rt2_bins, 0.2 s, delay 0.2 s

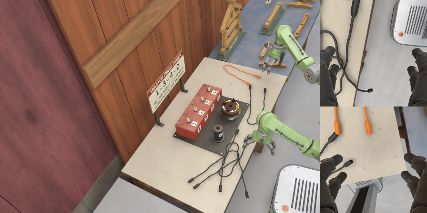R 399 -461 105, 13 9 -99, -42 -90 -13, 105, tips 18 -61 147, 18 60 147, -18 60 147, -18 -60 147. L 357 136 65, 9 -8 -99, -99 -6 -8, 126, tips 18 74 147, 18 -74 147, -18 -74 147, -18 74 147. Base. Camera 271 1082 1423, 38 -57 -73, -90 -39 -16

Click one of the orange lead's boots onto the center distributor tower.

0 158 141 117 124 130 125 94 128 132 128 128 123 128 128 123 128 128 133 128 128 128 128 128 128 128 0 128 128 128 128 128 128 128 128 128 128 128 128 128 128 128
